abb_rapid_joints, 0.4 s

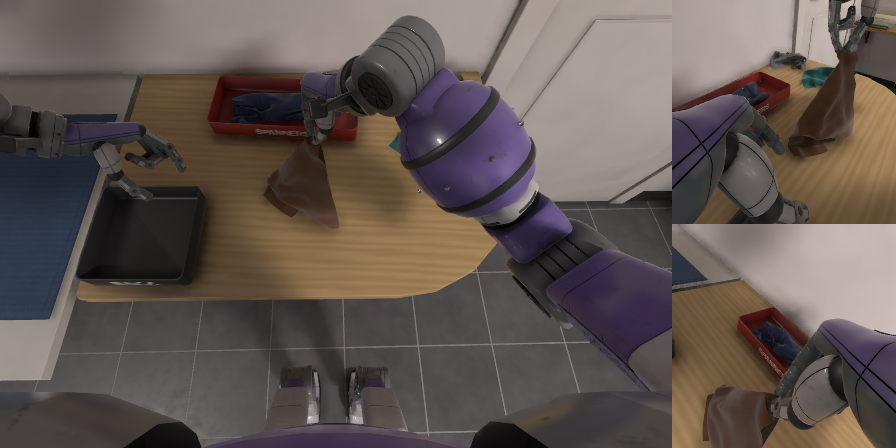R joints 41 16 -41 112 27 -82 30, 431 35 221, -8 19 -98, 91 42 1, 0, tips 15 39 124, 17 53 124, 6 45 63, -10 43 56. L joints 44 68 -52 82 127 -58 -42, 381 291 167, -36 -45 -82, -78 62 0, 36, tips 15 -11 124, 15 -82 125, 6 -43 74, -10 -40 66. Torso joints 516. Base. Head 0 66. Camera 90 0 638, 41 0 -91, 0 -100 0
T_ROB_R: MoveAbsJ [41.2,15.6,-41.0,112.4,26.7,-82.4,30.4], vmax, fine, tool0;
T_ROB_R: g_MoveTo 0.0;
T_ROB_R: Set_thumb [14.8,38.9,123.5];
T_ROB_R: Set_index [16.7,53.4,124.5];
T_ROB_R: Set_middle [6.3,44.8,63.0];
T_ROB_R: Set_ring [-10.3,42.9,55.6];
T_ROB_L: MoveAbsJ [43.5,67.9,-52.2,82.0,126.7,-58.2,-41.7], vmax, fine, tool0;
T_ROB_L: g_MoveTo 36.3;
T_ROB_L: Set_thumb [14.9,-11.5,124.4];
T_ROB_L: Set_index [15.1,-82.0,125.4];
T_ROB_L: Set_middle [6.4,-43.5,74.2];
T_ROB_L: Set_ring [-9.9,-39.9,66.1];
Set_torso [516.3];
Set_base [0.0,0.0,0.0];
Set_head [0.0,66.0];

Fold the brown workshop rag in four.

T_ROB_R: MoveAbsJ [43.8,15.8,-34.8,117.0,32.8,-89.2,34.3], vmax, fine, tool0;
T_ROB_R: Set_thumb [16.2,53.2,118.3];
T_ROB_R: Set_index [19.5,40.4,119.3];
T_ROB_R: Set_middle [6.3,44.4,62.9];
T_ROB_R: Set_ring [-10.4,43.1,56.2];
T_ROB_L: MoveAbsJ [43.5,67.8,-52.2,82.0,126.7,-58.2,-41.7], vmax, fine, tool0;
T_ROB_L: g_MoveTo 36.0;
T_ROB_L: Set_thumb [15.0,-12.1,124.3];
T_ROB_L: Set_index [14.9,-81.6,125.2];
T_ROB_L: Set_middle [6.4,-43.5,74.3];
T_ROB_L: Set_ring [-9.9,-40.2,65.8];
Set_base [0.0,0.1,0.0];
Set_head [0.0,65.9];
